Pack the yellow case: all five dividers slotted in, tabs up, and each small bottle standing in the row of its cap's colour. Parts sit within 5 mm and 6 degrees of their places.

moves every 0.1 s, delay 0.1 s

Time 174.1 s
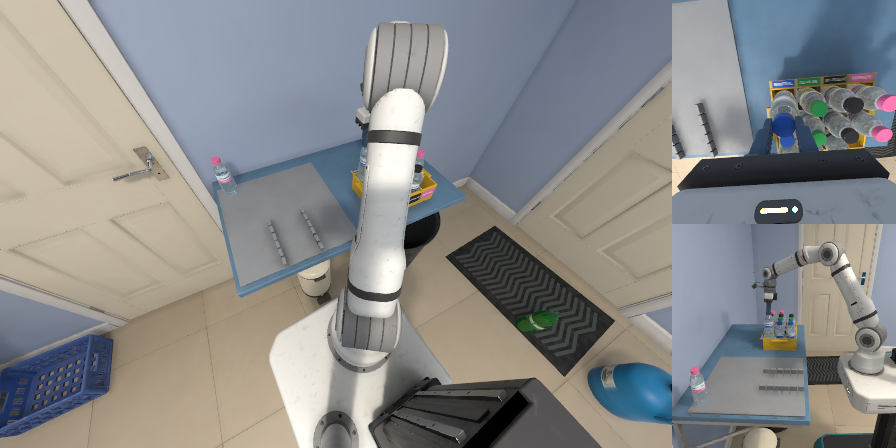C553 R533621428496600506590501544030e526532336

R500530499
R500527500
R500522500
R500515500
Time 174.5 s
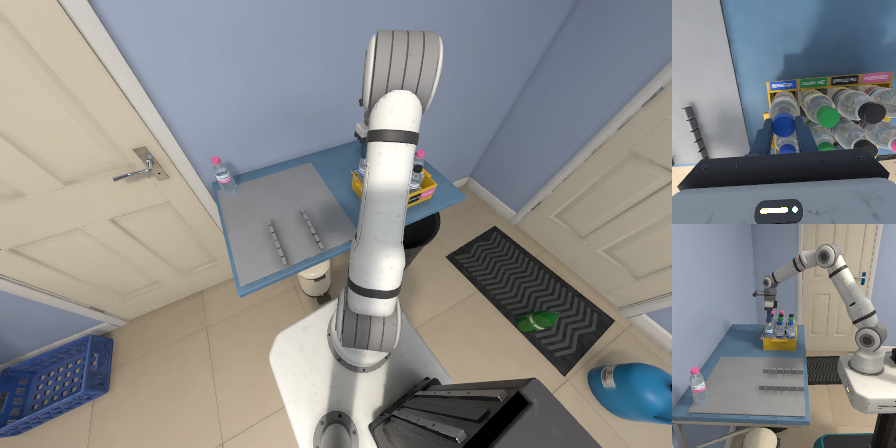C553 R533632428496600506590501544030e526534339

R500511499500500500520
hold
hold
hold
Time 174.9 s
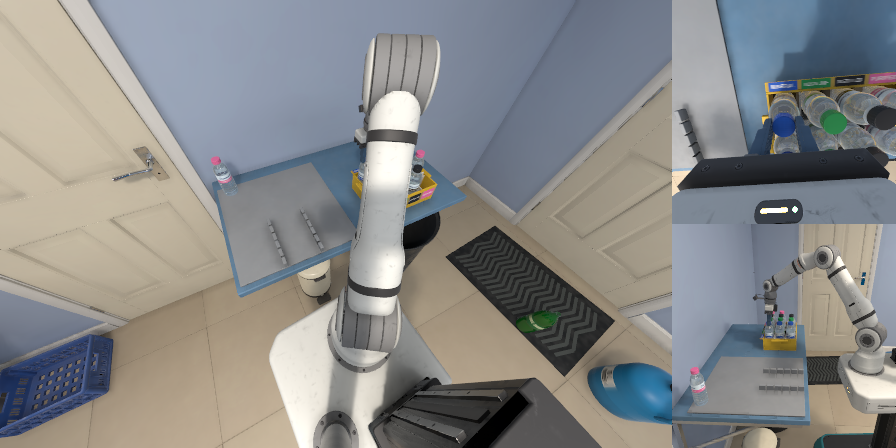C553 R533636428496600506590500544035e526535341

hold
R500500500
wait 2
R500488500
R498476500
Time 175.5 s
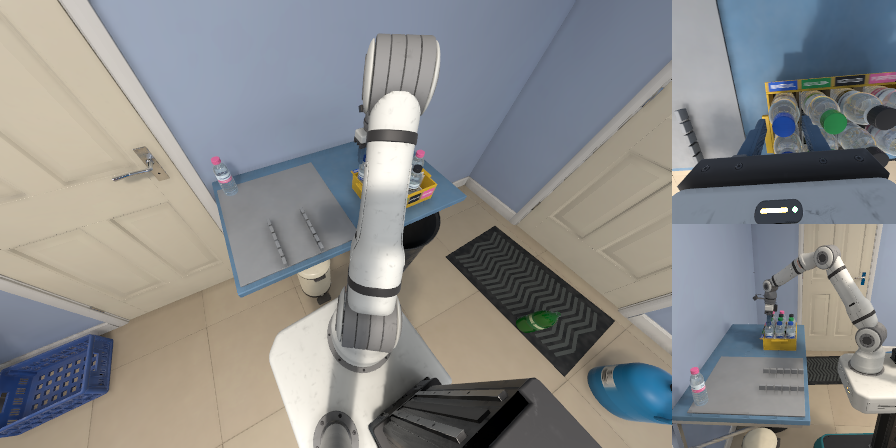C553 R533636428496600506590501544050e526535341

R489472499
R477478499501500500500
R462487499
R450494499501500501500
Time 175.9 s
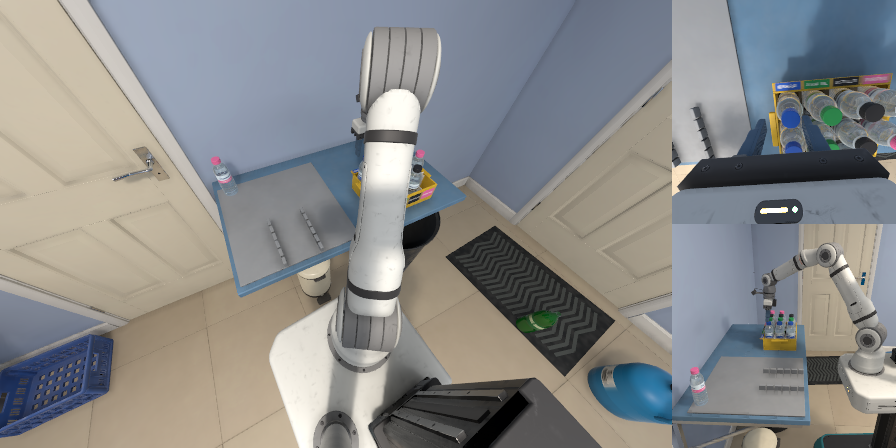C553 R529627428496600507590500544050e524533337

R444497498501500501500
R443498498502500501500
R443498498
R442497498501500501500
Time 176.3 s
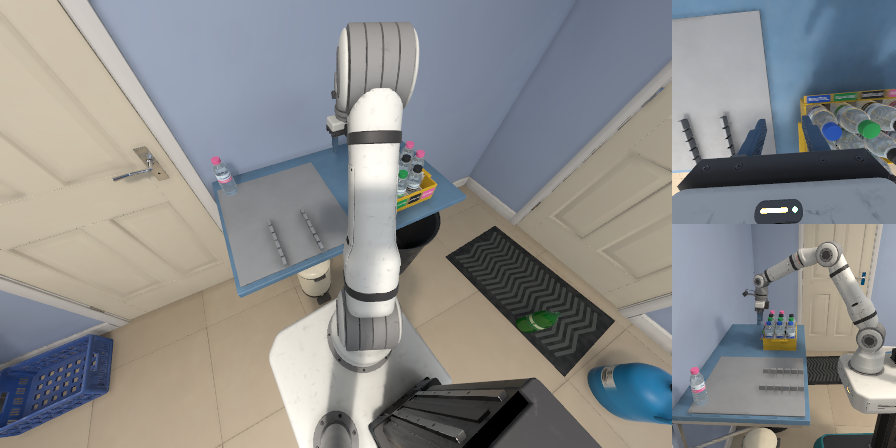C553 R507625427496600509590500544050e516531335

R442497499501500502500
R442498499502500502500
R443498499
R443497498501500501500
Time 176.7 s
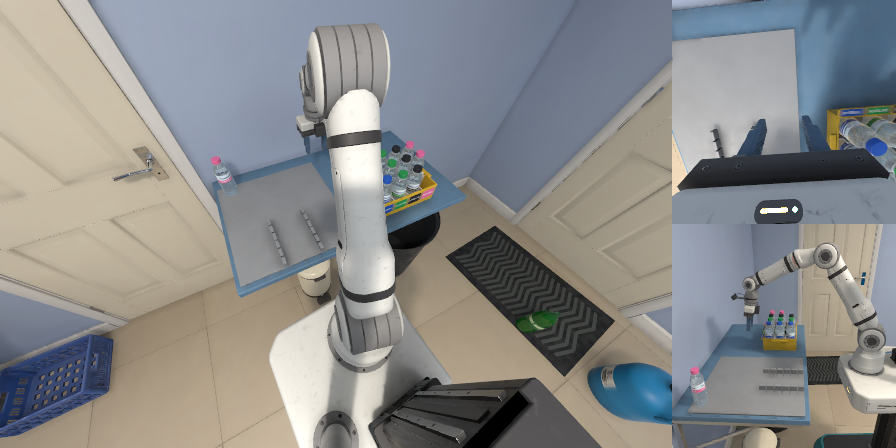C553 R483624426495599511590500544050e507532335

R442497498501500501500
R442497498502500501500
R443498498502500501500
R443497499502500502500
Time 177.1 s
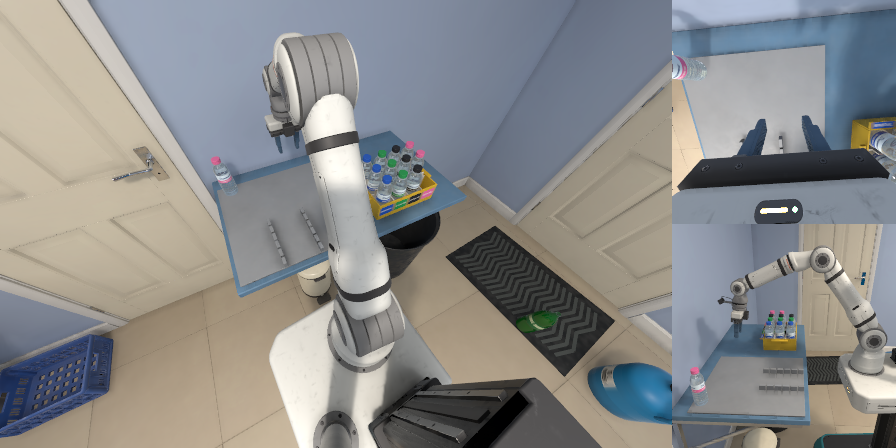C553 R459623426494599513590500544050e497535337

R443497499
R442497498501499501500
R442498498502499501500
R442498498
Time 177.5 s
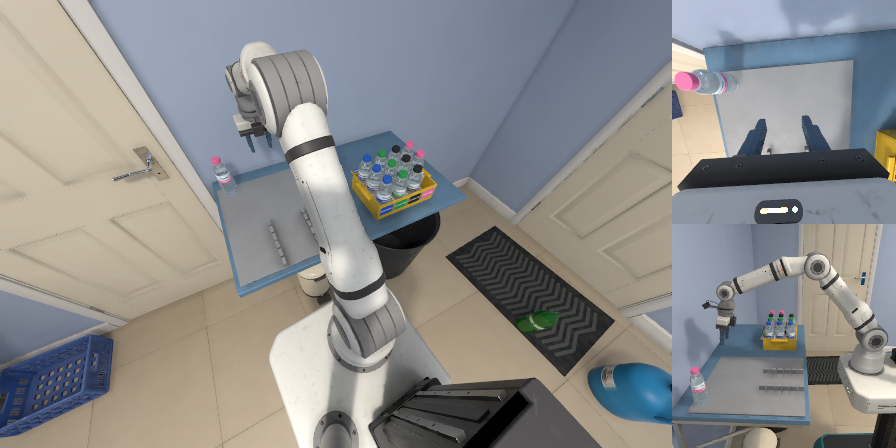C553 R435622425493599515590500544050e486541339

R443497498501500502500
R443497499501500502500
R444497499502500501500
R446499498502500501500
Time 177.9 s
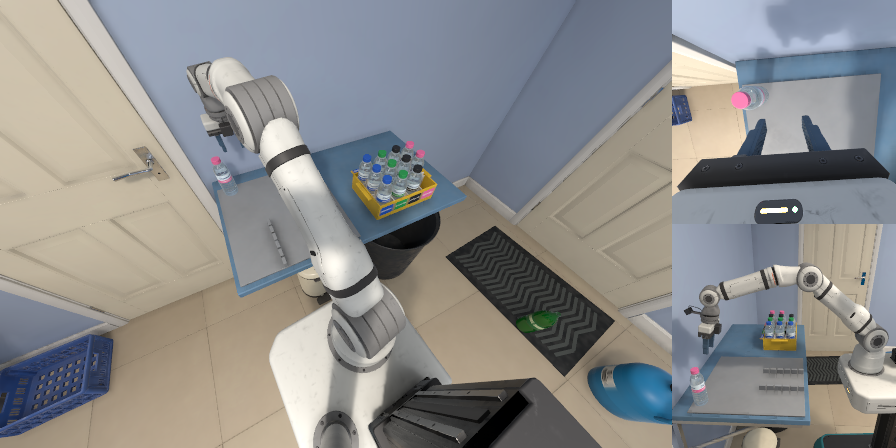C553 R411621424492598517590500544050e473550342

R458504499
R473509500
R488511500
R496510499
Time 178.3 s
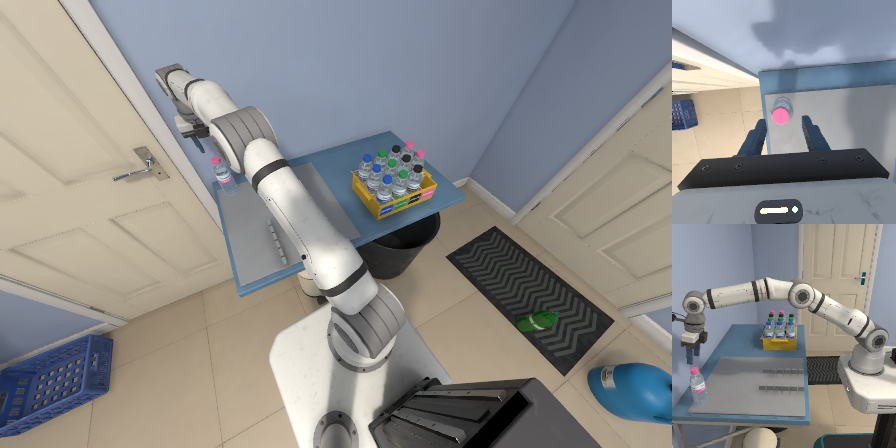C553 R394623424491598518590500544050e462563345

R500507499
hold
hold
hold
